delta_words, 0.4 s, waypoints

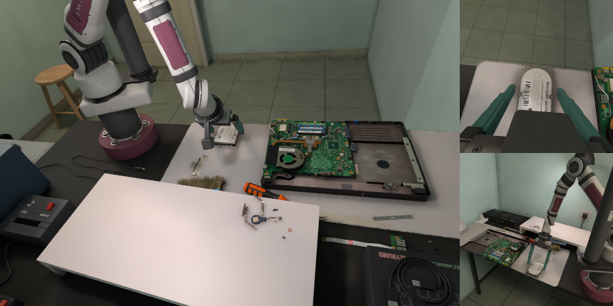R -82 487 601, 12 84 52, 97 0 -23, 80. Camera 513, -10 69 72, 99 14 0

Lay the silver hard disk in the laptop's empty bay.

R left 1 down 2 tipaway 0 close 40
